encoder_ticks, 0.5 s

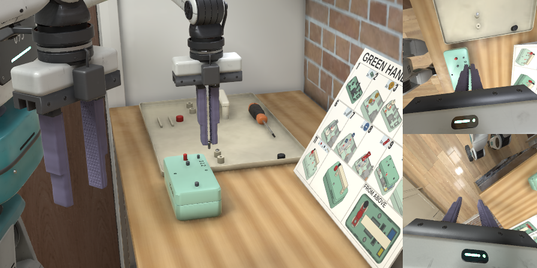R joints 148 74 -123 123 -65 102 -101, 323 -330 237, 0 0 -100, 52 85 0, 49. L joints 107 34 -106 100 103 -82 -12, 457 140 117, 0 0 -100, 97 25 0, 8. Torso joints 380. Base. Camera 529 -1031 574, -7 93 -36, 100 6 -3
3732,2887,652,3453,1311,3206,903,49,3262,2431,842,3191,3215,1120,1914,8,380,0,0,2048

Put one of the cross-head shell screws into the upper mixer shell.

3732,2889,652,3453,1310,3206,902,49,3223,2366,846,3177,3191,1149,1968,0,381,0,0,2048
